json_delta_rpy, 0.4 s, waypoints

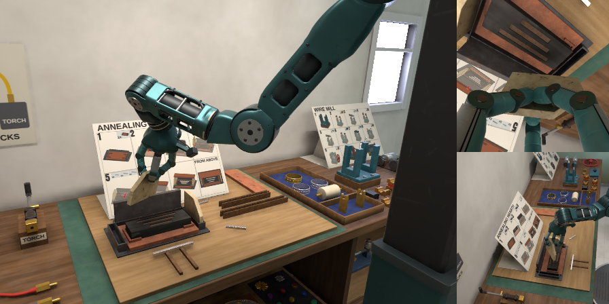R 485 268 986, 25 16 -95, -12 98 13, 6, tips 0 -7 148, 7 4 148, -17 10 152. Base. Camera -322 524 1320, 82 -49 -30, -51 -86 3

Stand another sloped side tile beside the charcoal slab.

{"arm": {"position": {"x": -1.7, "y": 51.8, "z": 22.0}, "rotation": {"roll": -12.2, "pitch": 3.9, "yaw": 25.4}, "thumb": {"thumb_x": 0.0, "thumb_y": 11.5, "thumb_z": -7.0}, "index": {"index_x": -18.4, "index_y": -10.6, "index_z": -14.7}, "middle": {"middle_x": 29.1, "middle_y": -17.1, "middle_z": -20.1}}, "base": {"forward": -0.2, "left": 0.0, "turn_left": 0.0}}
